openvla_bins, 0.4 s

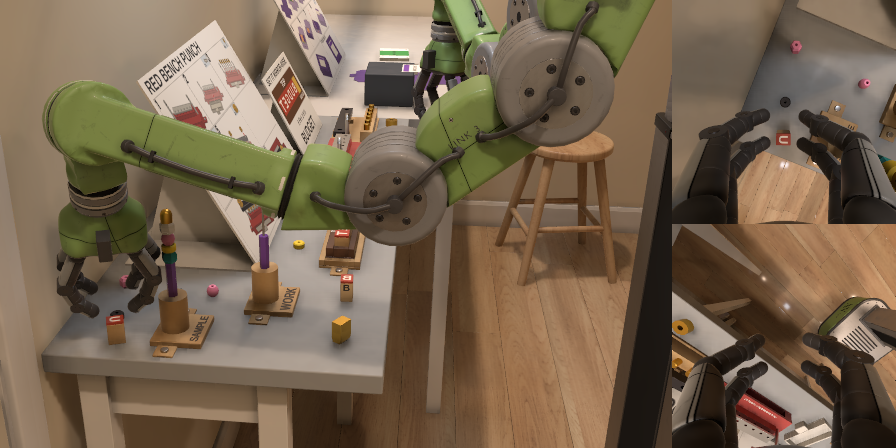R 199 -195 1593, 0 91 41, 62 32 -72, 41, tips 18 -28 147, 18 29 147, -18 28 147, -18 -28 146. L -264 82 1011, -9 72 68, 97 -10 23, 31, tips 18 23 147, 18 -24 147, -18 -24 147, -18 24 147. Base. Camera 542, 0 -91 -40

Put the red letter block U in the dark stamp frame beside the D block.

128 128 128 128 128 128 82 128 128 128 128 128 128 128 128 128 128 128 128 128 137 132 128 128 128 63 128 128 128 128 128 128 128 128 128 128 128 128 128 128 128
